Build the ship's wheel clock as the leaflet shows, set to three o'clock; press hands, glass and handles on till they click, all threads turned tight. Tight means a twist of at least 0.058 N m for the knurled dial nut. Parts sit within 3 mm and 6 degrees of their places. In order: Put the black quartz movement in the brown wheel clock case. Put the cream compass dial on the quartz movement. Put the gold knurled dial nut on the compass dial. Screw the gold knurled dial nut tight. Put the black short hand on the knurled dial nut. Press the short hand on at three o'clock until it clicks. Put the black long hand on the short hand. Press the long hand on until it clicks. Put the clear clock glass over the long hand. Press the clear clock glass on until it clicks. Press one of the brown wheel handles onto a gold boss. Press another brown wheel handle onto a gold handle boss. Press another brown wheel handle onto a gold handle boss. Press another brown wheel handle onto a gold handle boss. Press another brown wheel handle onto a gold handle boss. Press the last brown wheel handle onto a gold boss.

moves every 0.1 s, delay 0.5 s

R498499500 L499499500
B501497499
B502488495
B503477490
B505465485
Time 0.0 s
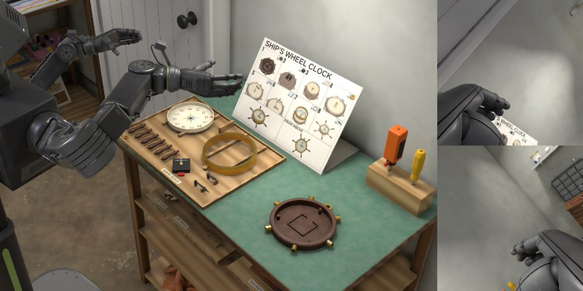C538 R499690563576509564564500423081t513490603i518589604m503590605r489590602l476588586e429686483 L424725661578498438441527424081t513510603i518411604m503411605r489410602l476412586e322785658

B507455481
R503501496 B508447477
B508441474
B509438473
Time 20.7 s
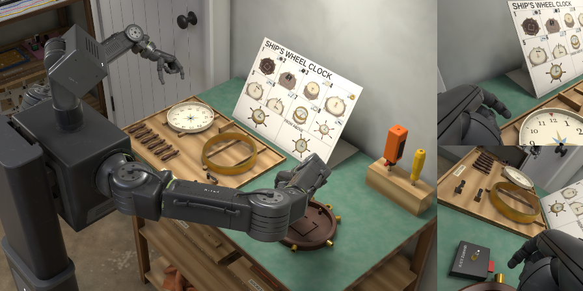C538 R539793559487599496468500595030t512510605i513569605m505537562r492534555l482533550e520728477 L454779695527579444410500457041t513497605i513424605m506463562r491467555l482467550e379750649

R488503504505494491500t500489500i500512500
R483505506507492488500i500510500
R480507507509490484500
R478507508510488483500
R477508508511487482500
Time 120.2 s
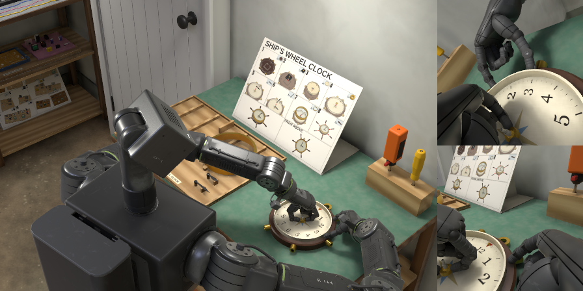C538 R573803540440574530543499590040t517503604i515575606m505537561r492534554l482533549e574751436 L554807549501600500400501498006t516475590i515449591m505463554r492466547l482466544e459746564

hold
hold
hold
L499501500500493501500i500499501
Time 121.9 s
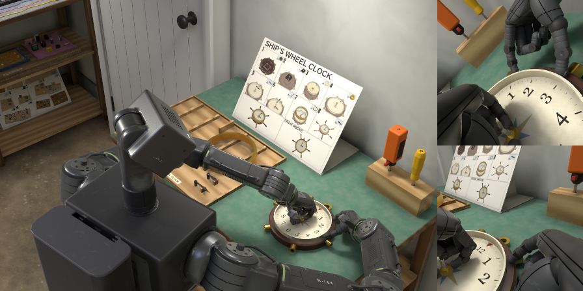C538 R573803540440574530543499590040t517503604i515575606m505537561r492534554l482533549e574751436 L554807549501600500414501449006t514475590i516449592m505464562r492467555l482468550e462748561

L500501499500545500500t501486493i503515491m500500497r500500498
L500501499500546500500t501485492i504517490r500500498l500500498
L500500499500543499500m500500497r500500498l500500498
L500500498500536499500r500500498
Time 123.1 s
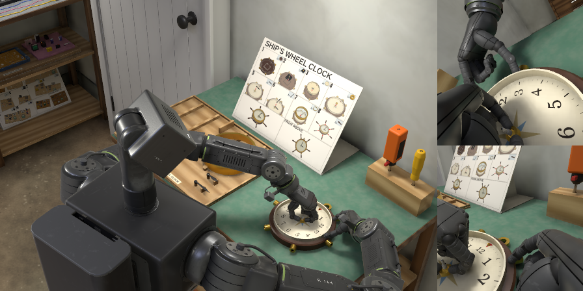C538 R573803540440574530543499590041t517502604i515575606m505537561r492534554l482533549e574751436 L554807549500600500404500529003t518473590i515450592m505463554r492466548l482466543e460746563

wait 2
Lt498487493i503514491r500499500
Lt498494498i501507497
Lt500501500i500499500r500501500
Lr500501500
Lt500502500i500498500
Lt500503500i500498500
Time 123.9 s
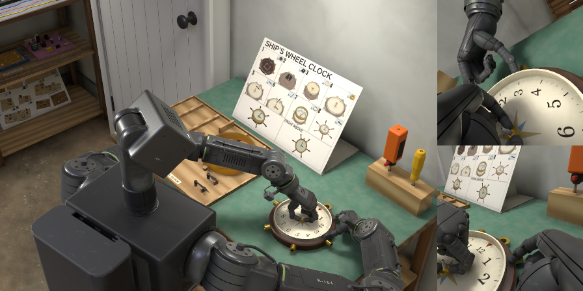C538 R573803540440574530543499590040t517503604i515575606m505537561r492534554l482533549e574751436 L554807549500600500405500530004t518473590i515450592m505463553r492464547l482465542e460747563

Lt499505500i499496500
Lt500504500i499495500
Lt500501500
Li499497500
hold
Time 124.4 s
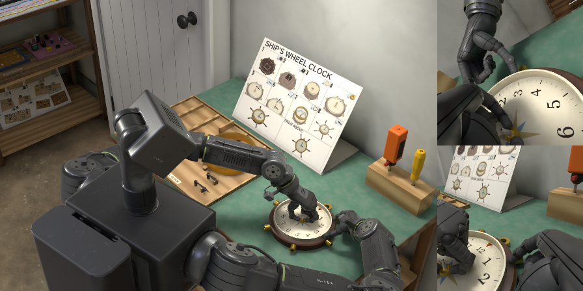C538 R573803540440574530543499590040t517503604i515575606m505537561r492534554l482533549e574751436 L554807549500600500405500530006t518474590i515448592m505463553r492465547l482465542e460747563

hold
L500498499t498502500i499497500m500501504r500500501l500502502
L500496499m500501506r500501505l500502504
L500490499t498501500i500498500m500501507r500501504
L499484499t498500500i500501500m500500505
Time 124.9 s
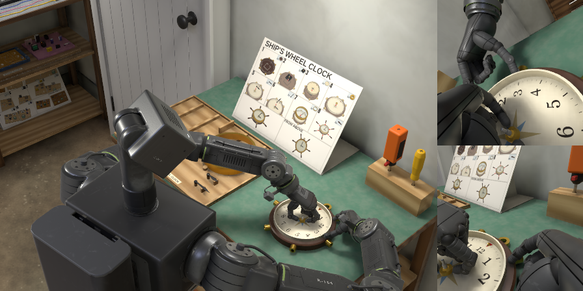C538 R573803540440574530543499590040t517503604i515575606m505537561r492534554l482533549e574751436 L554807549500600500405500530012t518477590i514443591m505463553r492465547l482465542e460747563

L499475500m500500504r499499503l501500504
L499468500t499500500r499500503
L499473501i500501500r500500503
hold
L499493500500501500500r500500501
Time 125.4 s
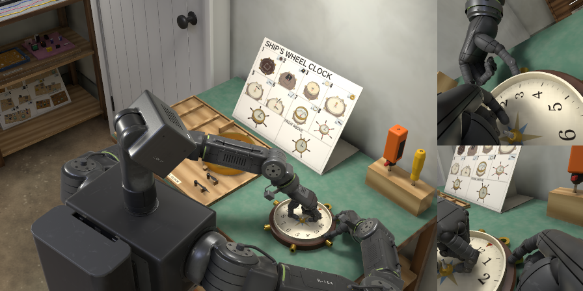C538 R573803540440574530543499590040t517503604i515575606m505537561r492534554l482533549e574751436 L554805549500600500405500530014t516479590i514440592m505464559r492466551l482467546e460746563

Lr500500501
hold
hold
hold
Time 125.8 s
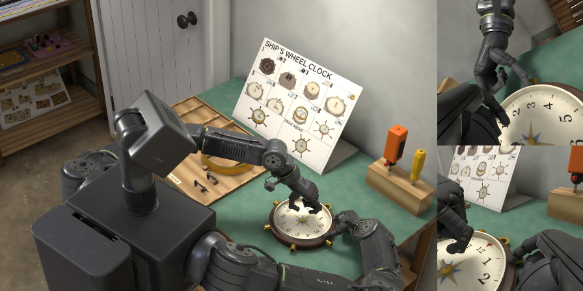C538 R573803540440574530543499590040t517503604i515575606m505537561r492534554l482533549e574751436 L554797549500600500405500530013t514479590i514442592m505464562r492466554l482467549e459742564

Lt500502504i499497505
Lt500510511i498487512
Lt501523513i499476512
Lt499526509i500477507
Lt499521503i501483501
Lt498510500
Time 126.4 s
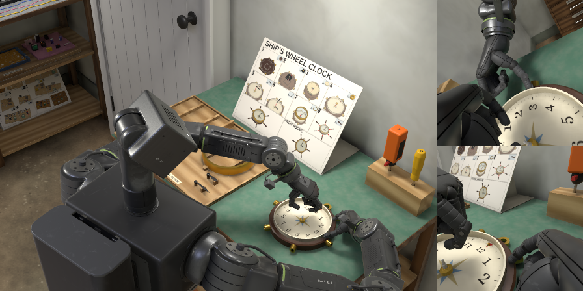C538 R573803540440574530543499590040t517503604i515575606m505537561r492534554l482533549e574751436 L554796549500600500405500531013t514479590i514442592m505464562r492466555l482467550e459741565

Lt499504499
Lt499502499
hold
L499500501500499500500t500495501i500502501
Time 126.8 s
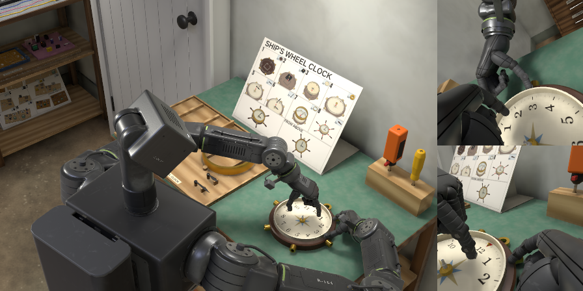C538 R573803540440574530543499590040t517503604i515575606m505537561r492534554l482533549e574751436 L554796549500600500405500531051t514503605i512416605m505464562r492466555l482467550e459741565

L496500503499497500500t500489501i500508501
L492499505498495499500t500484501i500512501
L485499511496489498500t500487500i500511500
L478499516494484497500t500488500i500510500e473496517
L473498519492480496500t500487500i500510500
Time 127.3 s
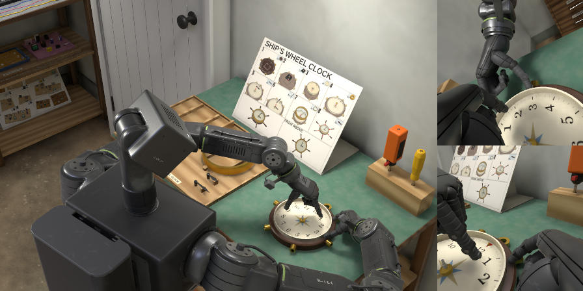C538 R573803540440574530543499590040t517503604i515575606m505537561r492534554l482533549e574751436 L554796549500600500405500531059t513510603i513413605m505464562r492466555l482467550e459741565

L469498521491478496500t500486500i500511500
L468498522491476496500i500511500
L467499522491476496500t500498500i500506500
L467499522491476496500t500497499i500507499m500500499
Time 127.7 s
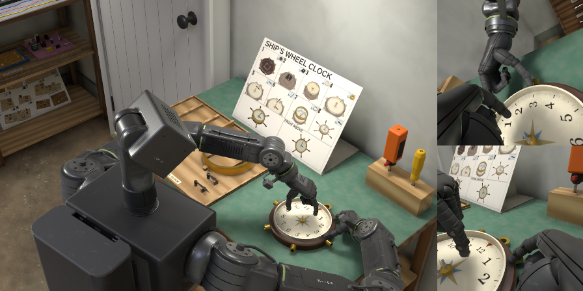C538 R573803540440574530543499590040t517503604i515575606m505537561r492534554l482533549e574751436 L552796550501600498403501526038t513495604i513425606m505464562r492466555l482467550e457741566

L467499522491476495500t500501500i500503500m500499500
L467498522491476495500t500497500i500504500
L467498522491476496500t500501500i500501500m500500501
L467499522490476496500t500493499i500508498m500500499r500500499
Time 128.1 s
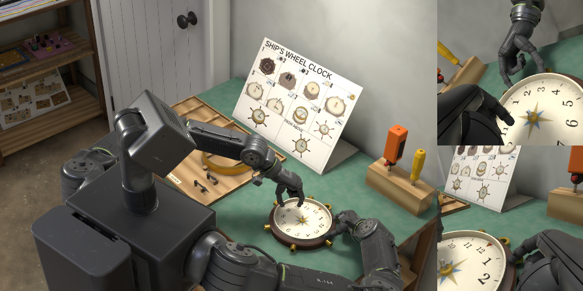C538 R573803540440574530543499590040t517503604i515575606m505537561r492534554l482533549e574751436 L544795556507599491400507503017t513481604i513438606m505464562r492466555l482467550e445740572

L468499522490476496500t500499500i500501500m500501500r500501500e460507502
L468499522491476496500t500498500i500503500m499500500
L467499522491476496500t500492498i501508498m500500499r500500499l500500499
L467498521491476496500t500500501i500498500m500500501r500500501l500500501
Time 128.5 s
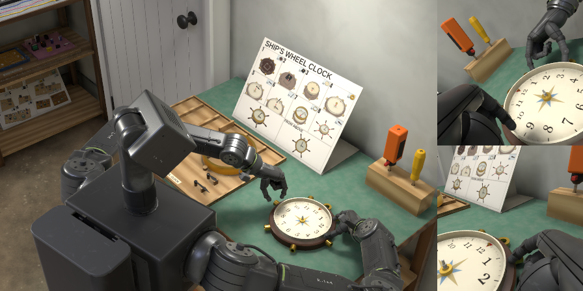C538 R573803540440574530543499590040t517503604i515575606m505537561r492534554l482533549e574751436 L534794562515598484404511476014t513480604i513443606m505463562r492466555l482467550e431742576

L467499521491476496500t500502501i499496501m500500501r500500501l500500501
L468499521491476495500r500500501
L468499521491476495500
L468499521491476496500i500499500
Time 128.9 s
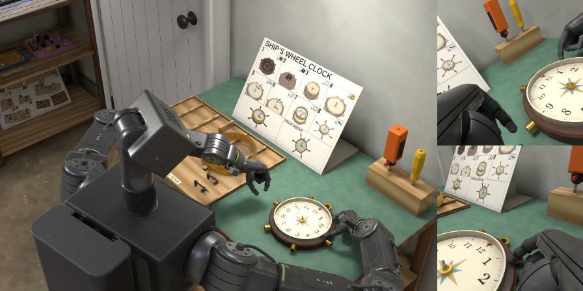C538 R573803540440574530543499590040t517503604i515575606m505537561r492534554l482533549e574751436 L524794569524595479414512451009t513476604i513447605m505464562r492467555l482467550e419745576

L467499522491476496500
L467500522492477496500
L466502522493480496500e472496493
L465505523494484497500
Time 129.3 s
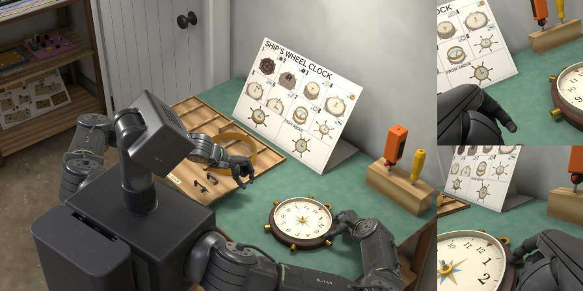C538 R573803540440574530543499590040t517503604i515575606m505537561r492534554l482533549e574751436 L514793576534591478430509429009t513476605i513446606m505464563r492467556l482467550e407748575

L464507524495488498500
L464510525
L464512524
L469511520
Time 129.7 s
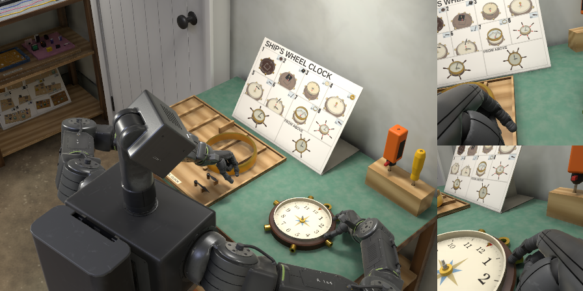C538 R573803540440574530543499590040t517503604i515575606m505537561r492534554l482533549e574751436 L504793582545587480451505413010t513477605i513445606m505464563r492466556l482467550e397749573

L476509516
hold
L493503505
hold
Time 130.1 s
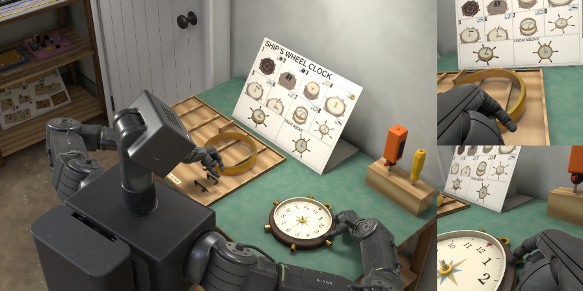C538 R573803540440574530543499590040t517503604i515575606m505537561r492534554l482533549e574751436 L493795590550585482465501406010t513477605i513445606m505464563r492466556l482467550e388747570

hold
hold
hold
hold
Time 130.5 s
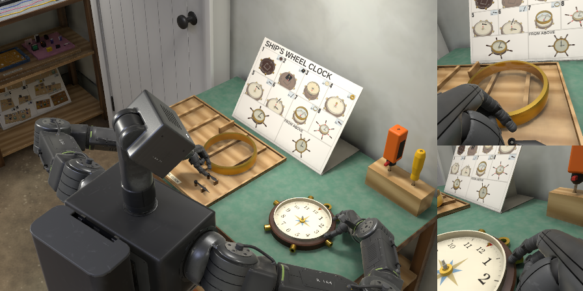C538 R573803540440574530543499590040t517503604i515575606m505537561r492534554l482533549e574751436 L485798595550584482466500406010t513477605i513445606m505464563r492466556l482467550e382745568

hold
L501500499
L502500499
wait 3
L500502501
L501504502
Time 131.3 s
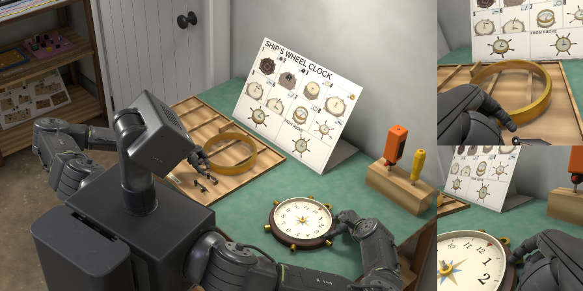C538 R573803540440574530543499590041t517503604i515575606m505537561r492534554l482533549e574751436 L484798596550585482466500406010t513477605i513445606m505464563r492466556l482467550e382745568

L502508505
L503511507
L503513507500499500500
L503513505
L501512503
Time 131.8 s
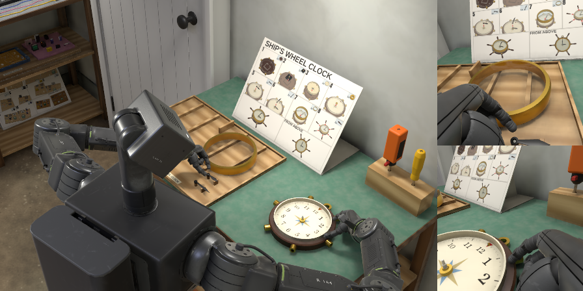C538 R573803540440574530543499590041t517503604i515575606m505537561r492534554l482533549e574751436 L485798596550585482466500406010t513477605i513445606m505464563r492466556l482467550e382745568

L501511502
L500508501
L500506500
hold
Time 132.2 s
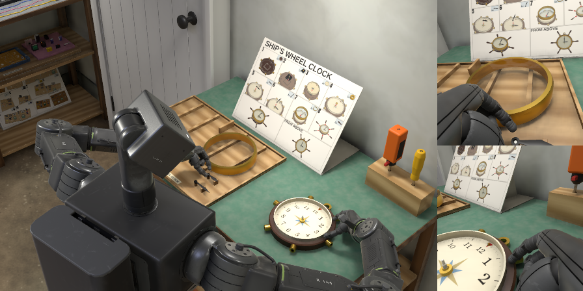C538 R573803540440574530543499590041t517503604i515575606m505537561r492534554l482533549e574751436 L485801597550585482466500406010t513477605i513445606m505464563r492466556l482467550e383747568

hold
hold
Lt500496500i500503500
Lt500494500i500506500
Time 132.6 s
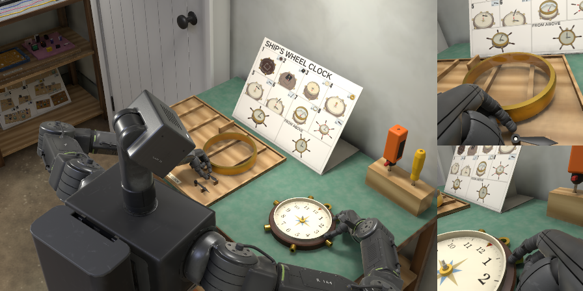C538 R573803540440574530543499590041t517503604i515575606m505537561r492534554l482533549e574751436 L486805598550585482466500406010t513477605i513445606m505464563r492466556l482467550e384748568

Lt500494500
Lt500496499i500505499m500500499r500500499l500500499
Lt500495498i501505498m500500498r500500498l500500498
Lt499499500i500502500m501500500r499500500l500501500
Li500502500m500500501r500500501
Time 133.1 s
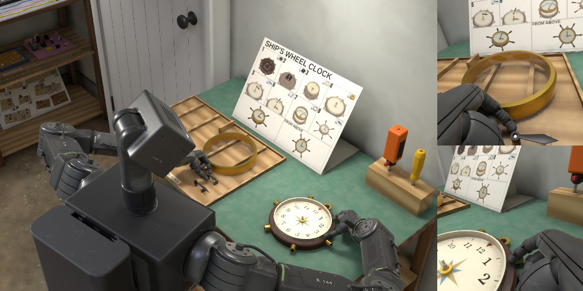C538 R573803540440574530543499590041t517503604i515575606m505537561r492534554l482533549e574751436 L486805598550585482466500406009t513476605i513446606m505464563r492466556l482467550e385749568

Lt501497499i501505498m500500499r500499500l500500499
Li501505498m500500498r500500498
Lt501496499i501505499m500500497
Lt500495499r500500498l500499499
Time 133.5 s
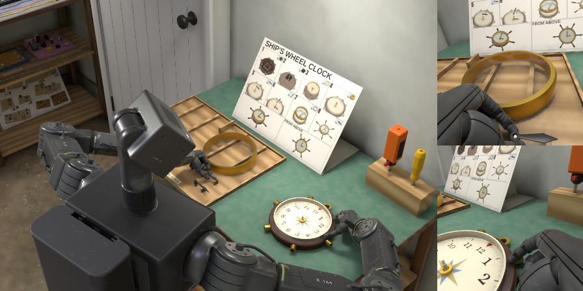C538 R573803540440574530543499590041t517503604i515575606m505537561r492534554l482533549e574751436 L486805598550585482466500406001t513471604i513451605m505463562r492466555l482467550e385749568

Li501506499m500500498l500499498
L500499500r500499498
L500497500t500497499i500505498
L500493500l501500500
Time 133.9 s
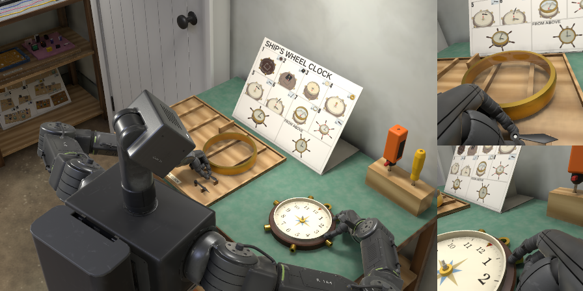C538 R573803540440574530543499590041t517503604i515575606m505537561r492534554l482533549e574751436 L486805598550585482466500406001t513471604i513451605m505463561r492466554l482467549e385749568

L501489499t500498500i500503499m500500501r500500501l501501501
L505481496
L512474491e505491505
L525474482t501497499i500502499m500500501r500500501l500500501
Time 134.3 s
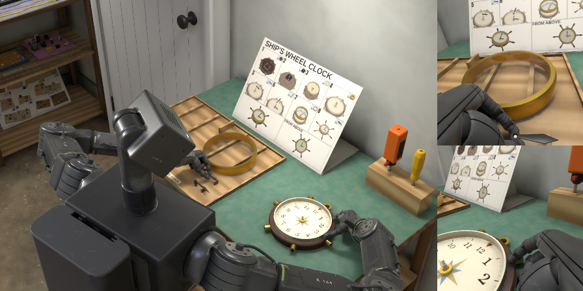C538 R573803540440574530543499590041t517503604i515575606m505537561r492534554l482533549e574751436 L486805598550585482466500406000t513470604i514451606m505463559r492466552l482466547e385749568

L538478471
L549485463t501498499m500500501r500500501l500500501
L555490458i500502500
L558493456500501500500t500497499i500503499e555518509
